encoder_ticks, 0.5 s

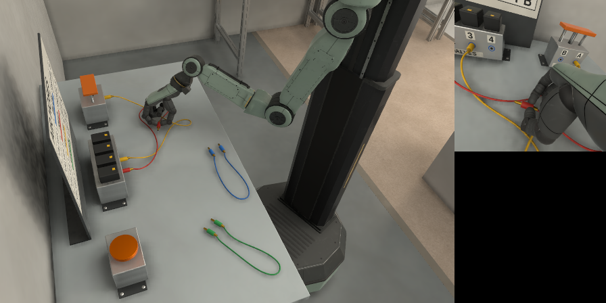R joints 65 12 99 27 -78 -9, 425 -435 17, 25 23 -94, 68 -73 0, 0, tips 22 41 129, 25 67 131, 8 53 79, -14 49 71. Torso joints 670. Base. Camera 995 446 1013, -50 -46 -74, -72 69 5
2788,2179,3171,2352,1156,1946,0,22,41,129,25,67,131,8,53,79,-14,49,71,670,0,0,2048

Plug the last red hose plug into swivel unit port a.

2791,2194,3203,2351,1111,1964,0,23,45,127,26,62,128,8,54,76,-14,51,68,670,0,0,2048
